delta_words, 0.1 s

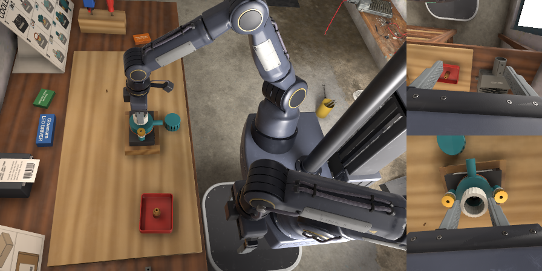R -97 862 607, 0 100 1, 10 1 -99, 47. L 170 714 216, 0 100 0, 12 0 -99, 110. Base. Camera 1013, 11 84 53, 99 -12 0

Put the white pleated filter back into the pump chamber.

R right 1 down 9 close 3 B500500500
